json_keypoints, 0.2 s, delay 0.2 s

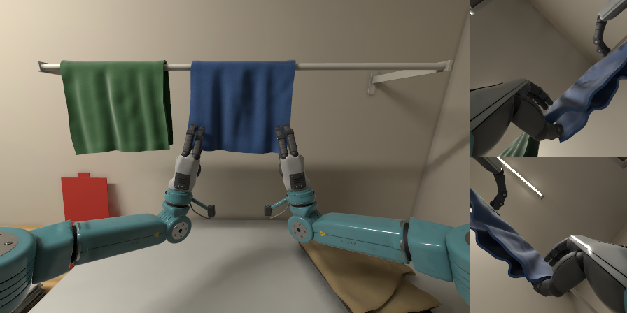R 672 -117 1265, 77 12 63, -64 16 75, 44, tips 15 18 124, 21 76 125, 4 77 126. L 669 92 1265, 76 -14 63, 65 15 -75, 44, tips 15 -17 124, 21 -76 126, 4 -77 126. Base. Head 0 15. Camera 188 0 1347, 97 0 -26, 0 -100 0
{"right": {"points": [579.7, -131.4, 1189.5, 692.4, -121.8, 1240.9, 651.4, -111.2, 1288.9], "thumb": [15.4, 17.5, 124.3], "index": [20.8, 76.4, 125.4], "middle": [4.3, 76.6, 125.5]}, "left": {"points": [577.5, 109.7, 1189.3, 689.7, 97.2, 1241.1, 648.2, 87.6, 1289.0], "thumb": [15.4, -17.4, 124.1], "index": [20.9, -76.2, 125.5], "middle": [4.0, -76.6, 125.6]}, "base": [0.0, 0.0, 0.000], "head": [0.001, 0.263]}

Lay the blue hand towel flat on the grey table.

{"right": {"points": [580.6, -131.3, 1187.1, 690.0, -120.9, 1242.3, 655.6, -112.1, 1282.6], "thumb": [15.4, 22.5, 124.3], "index": [20.8, 71.4, 125.4], "middle": [4.3, 71.6, 125.5]}, "left": {"points": [579.0, 109.7, 1186.9, 687.7, 96.5, 1242.7, 653.1, 88.5, 1282.6], "thumb": [15.4, -22.4, 124.1], "index": [20.9, -71.2, 125.5], "middle": [4.0, -70.6, 125.6]}, "base": [-0.2, 0.1, 0.000]}
